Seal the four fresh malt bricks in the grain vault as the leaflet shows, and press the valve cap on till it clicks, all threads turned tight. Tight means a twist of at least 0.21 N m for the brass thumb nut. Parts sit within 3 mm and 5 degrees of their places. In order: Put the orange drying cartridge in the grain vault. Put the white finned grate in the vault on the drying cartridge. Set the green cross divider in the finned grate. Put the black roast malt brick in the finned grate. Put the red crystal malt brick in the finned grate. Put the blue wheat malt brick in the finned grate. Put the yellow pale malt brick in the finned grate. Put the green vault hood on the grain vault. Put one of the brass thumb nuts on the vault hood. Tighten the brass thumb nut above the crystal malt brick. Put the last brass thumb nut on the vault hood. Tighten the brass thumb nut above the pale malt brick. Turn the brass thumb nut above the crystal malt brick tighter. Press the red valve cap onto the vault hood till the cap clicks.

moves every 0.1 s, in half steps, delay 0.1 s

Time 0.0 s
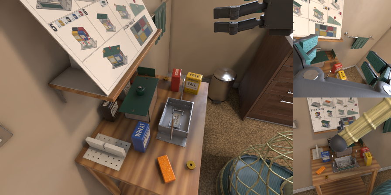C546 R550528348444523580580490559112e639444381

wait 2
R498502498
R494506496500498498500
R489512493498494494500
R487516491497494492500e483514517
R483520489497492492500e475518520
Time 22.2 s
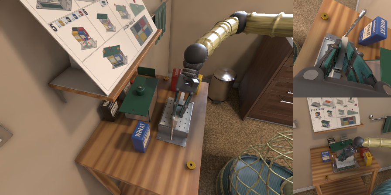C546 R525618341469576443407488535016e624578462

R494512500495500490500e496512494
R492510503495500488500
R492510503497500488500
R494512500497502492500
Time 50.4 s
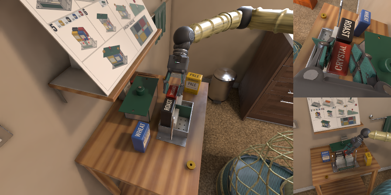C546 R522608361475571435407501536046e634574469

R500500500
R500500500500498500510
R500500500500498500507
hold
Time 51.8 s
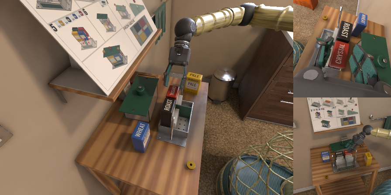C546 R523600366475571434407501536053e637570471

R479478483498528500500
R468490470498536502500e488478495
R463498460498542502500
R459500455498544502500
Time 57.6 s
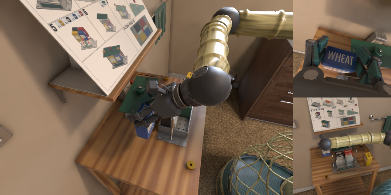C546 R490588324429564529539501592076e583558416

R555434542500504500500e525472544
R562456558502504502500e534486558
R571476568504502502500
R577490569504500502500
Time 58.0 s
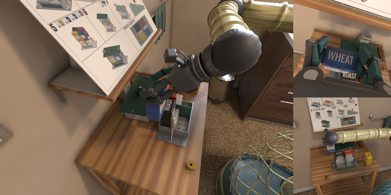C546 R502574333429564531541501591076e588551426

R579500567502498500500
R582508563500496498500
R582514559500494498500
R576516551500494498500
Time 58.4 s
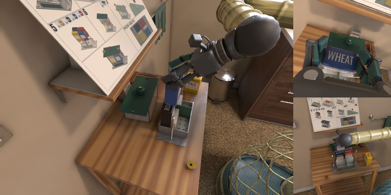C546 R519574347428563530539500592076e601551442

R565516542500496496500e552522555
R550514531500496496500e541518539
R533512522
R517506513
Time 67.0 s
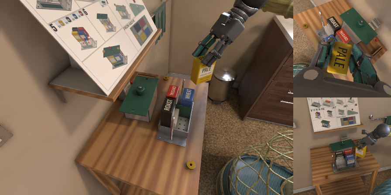C546 R549574370443579478464500593046e651553478

R464494434498454502500
R461500432498454502500
R459502433498454502500e436520466
R459504433498454502500
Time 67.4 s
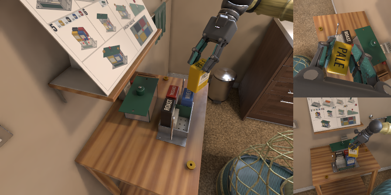C546 R542573356453578459434500575046e639555473

R460506435498456502500
R464510440500460502500e435530456
R469512448500464502500
R475512460498474500500
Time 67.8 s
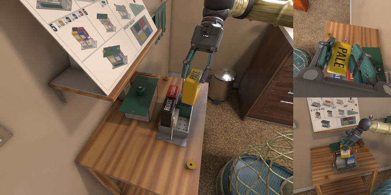C546 R533575342469578445413500549046e624561464

R484512473498482500500
R491506487498490502500
hold
hold
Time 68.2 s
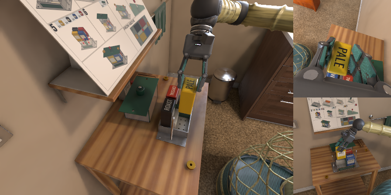C546 R529577335477577440406500535046e617565458

hold
R502512496
R503526492
R504544494
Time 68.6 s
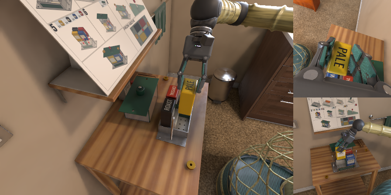C546 R529579335477577440407500536046e617565458

R502558498
R500564500
R500564502e506540498
R498558504
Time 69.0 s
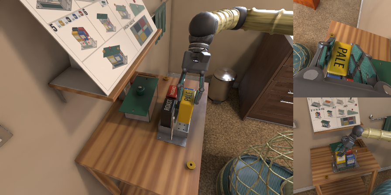C546 R530592334477577440406500535046e618571459

R498552506
R498546504
R500544502
R500534500
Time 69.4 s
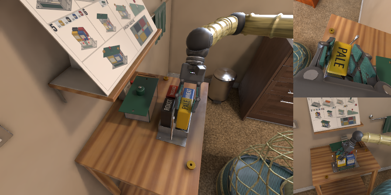C546 R529603335477577440406500535046e621578459

R500522500
R502510500502500498500
hold
hold
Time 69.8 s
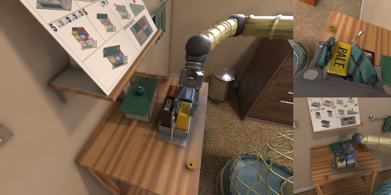C546 R529608335478577440406500535046e621581459

hold
R500500498500500500510
R500500498500500500507
hold
hold
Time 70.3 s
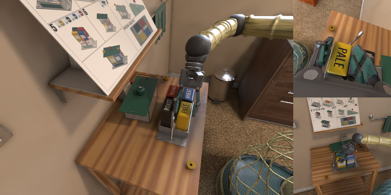C546 R529608335478577440406500535053e621581459

hold
hold
R503484508
R507466516e509488509
R510452523e513482513
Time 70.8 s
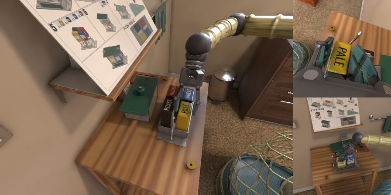C546 R530606336478577440406500535053e621580459

R508448528500502500500e515474517
R498452530498512500500e519476519
R488464531498522502500
R476478534496532502500
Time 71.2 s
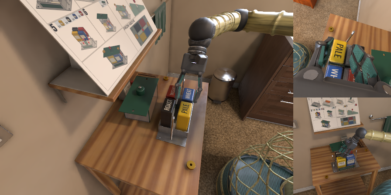C546 R530595343474576441409500541053e625575463

R468490532496540502500
R462500531496544502500
R460504531496546504500e508500505
R460506529496546504500
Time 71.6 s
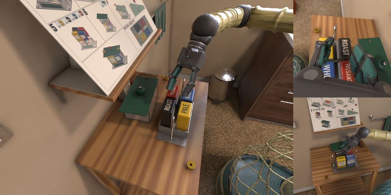C546 R523594350456575450425500566053e628571466

R460508529496546504500
R460508527496546506500
R460510527496546506500e487516489
R460512527498546506500e481522483
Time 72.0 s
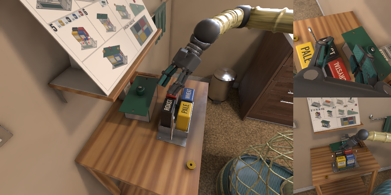C546 R514595356439571466452500588053e628572466

R458512529500546506500e477518481
R460512527500546506500e472516478
R460512527500546506500e468516474
R460512527500546506500e462516466
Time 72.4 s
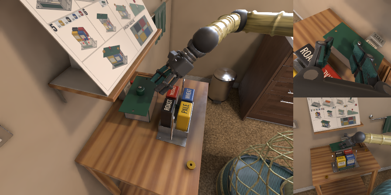C546 R505598363428568488484500599053e623576462

R460512527500546506500
R464512524500544506500
R469512522502538504500
R479510515502528502500
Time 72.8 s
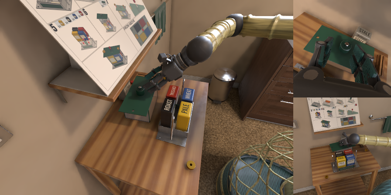C546 R497600368425565512516501599053e616579455

R485506511502520502500
R492502505502512502500
hold
hold
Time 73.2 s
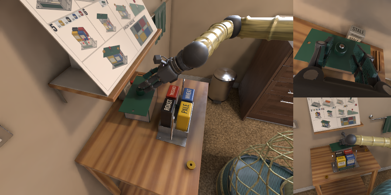C546 R494601371427564522529500596053e612579451

hold
R486512503500500500517
R472524506
R463534510
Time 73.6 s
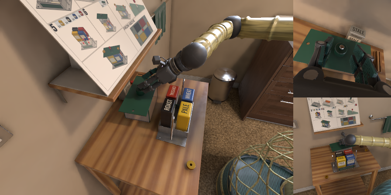C546 R492603371427564522529500596059e611580451

R461536511e491520487
R467530510e493520488
R476522508
R488510503
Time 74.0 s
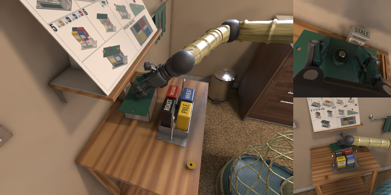C546 R485610373427564522529500596070e609583448

hold
hold
hold
R500500500502500500461
hold
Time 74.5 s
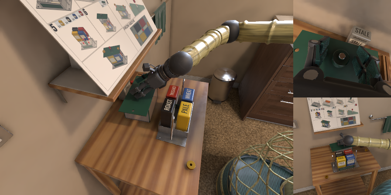C546 R484611374427564522529499596070e609584448

R500500500500500500500
hold
hold
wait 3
R506486498500500502500
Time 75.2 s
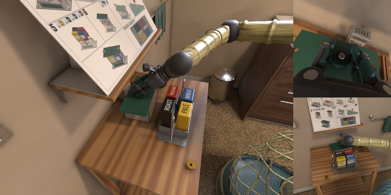C546 R484611374427564523529499596039e609584448

R514468493503502508500
R531448480507504520500
R546434469510504527500
R552420467510506529500e502492504
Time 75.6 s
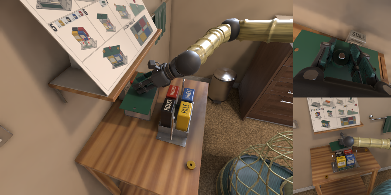C546 R489603371421556526530499595039e609582449

R550412469510506529500
R550410467510506529500
R548408467510506527500
R544408469505504520500
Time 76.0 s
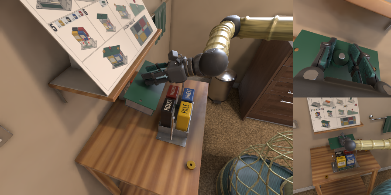C546 R500585364412535533534499594039e609579449

R538410471503502512500
R532428476500500498500
R531448478495500484500
R539474477490500473500
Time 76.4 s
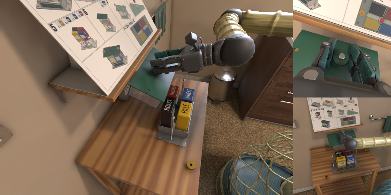C546 R507569358412532534536499593039e606570448

R549494477488500467500e485498483
R555512476488502467500
R557520476488502469500e491492493
R549520479490500477500e498464500
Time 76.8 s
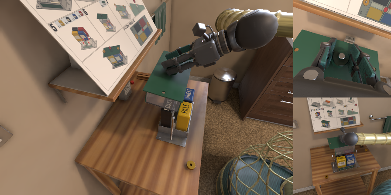C546 R518569353422555530536499593039e603569445

R535516486495500484500e503458508
R520510495497500492500e505472508
R506502498e502488504
Re500494500
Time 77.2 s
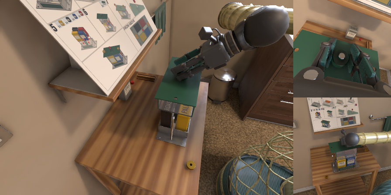C546 R524572351428563528536499593039e604562446

hold
R500498500
R500510498500500498500e500494500
R500522498e505490508
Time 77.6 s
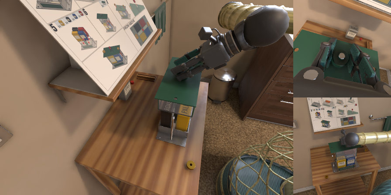C546 R524572351428564528536499593039e604562446

R502534498e505482510
R502542500e505496510
R502552500e507520508
R500564500e504536502
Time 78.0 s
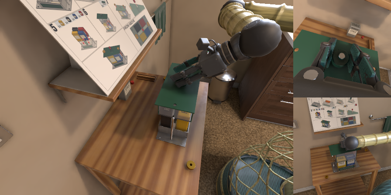C546 R524581351429564528536499593039e605560447

R500556500e504530502
R502546498
R502532498
R502518500
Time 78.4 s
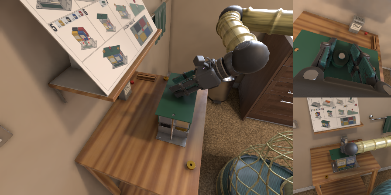C546 R524592351429564528536499593039e605567447

R502516500
R502516500
R500514500
R500512498
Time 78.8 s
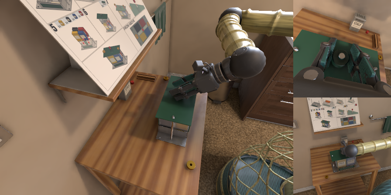C546 R524597351429564528536499593039e606569448

R502508498
hold
hold
hold
R500498500
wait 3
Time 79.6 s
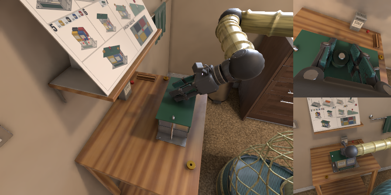C546 R525598351428564528536499593039e606570448

R500500500500500500521
hold
hold
hold
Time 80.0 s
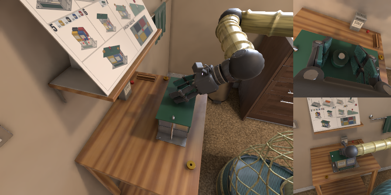C546 R525598351428564528536499593060e606570448

R500500498
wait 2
R510486495
R521470491
R529456488
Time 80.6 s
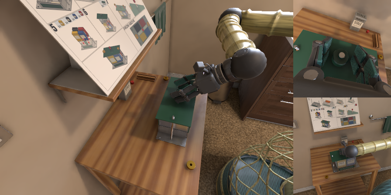C546 R526596350428564528536499593060e606569448

R531452490500498498500
R528460502498490494500
R521474521497482492500
R513490539497470488500
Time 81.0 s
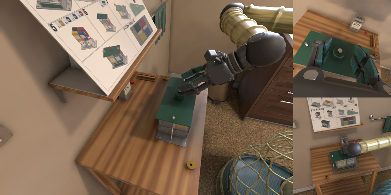C546 R532587350429566524531499595060e607564449

R505502552495462484500
R502508558495458482500e593514572
R502510560497456482500
R502512562499454484500
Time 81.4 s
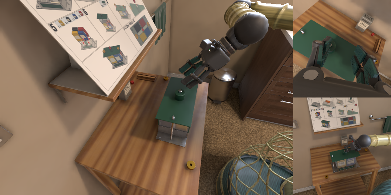C546 R533588360434575502503500600060e623564463

R502512562499454484500
R500512562501456482500
R498514562503456482500e552504527
R498518562505454484500
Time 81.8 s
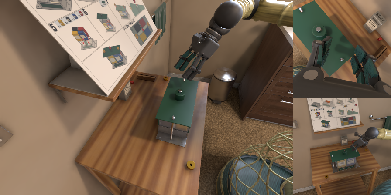C546 R534590374447583483470501595060e640564473

R496524562505456486500
R494528563507456486500
R492534561511456485500
R490540559513456487500e494510496
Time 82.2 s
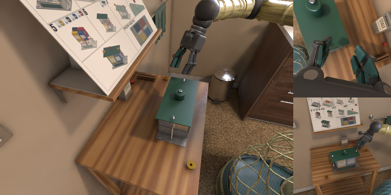C546 R533596388465589471440502580060e647565477

R490546559513456489500e494514496
R488550559515456491500e490512495
R486550557518456493500
R486552555518456495500
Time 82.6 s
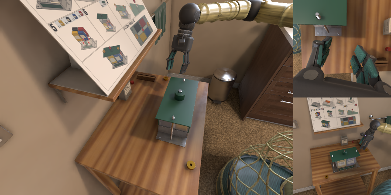C546 R531606401482594471417501556060e646567476

R486550555518458495500
R486552557518458497500
R484552555518456499500
R483552553520456499500e481510489
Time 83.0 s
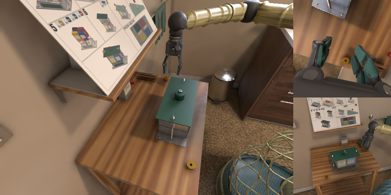C546 R528618413493597479403499526060e642568474

R483548551522458499500
R485544543522462499500
R484534535522466499500
R488524525518474499500
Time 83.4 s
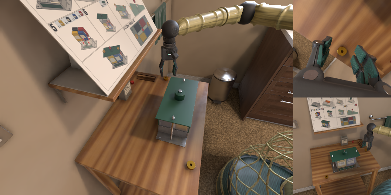C546 R525628424500600492400499495060e638569472

R491516515514484499500
R494508506508492499500
hold
hold
